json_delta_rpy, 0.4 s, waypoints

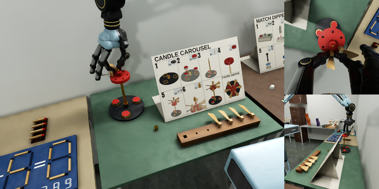R 717 433 230, 0 12 -99, -37 92 11, 7, tips 0 -16 176, 30 95 176, 0 14 178, -30 96 176. Camera -7 419 653, 76 -9 -64, -20 -97 -10

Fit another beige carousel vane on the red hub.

{"arm": {"position": {"x": 0.1, "y": 0.3, "z": 0.8}, "grip": 0.06, "thumb": {"thumb_x": 0.0, "thumb_y": -1.1, "thumb_z": 0.0}, "index": {"index_x": 0.0, "index_y": -0.3, "index_z": 0.1}, "middle": {"middle_x": 0.0, "middle_y": 1.0, "middle_z": 0.0}, "ring": {"ring_x": 0.0, "ring_y": 0.4, "ring_z": 0.1}}}
